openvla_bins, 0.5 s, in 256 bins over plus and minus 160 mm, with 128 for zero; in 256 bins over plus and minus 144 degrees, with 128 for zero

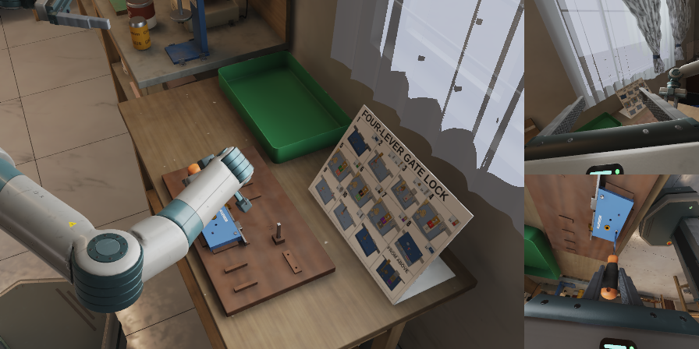R -159 21 1265, -38 12 92, -81 44 -39, 33. L -355 -404 1235, 99 15 -5, -15 79 -59, 128. Base. Camera 1125, 0 -69 -72

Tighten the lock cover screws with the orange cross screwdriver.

128 129 128 128 139 139 0 128 128 128 128 128 128 255 128 128 128
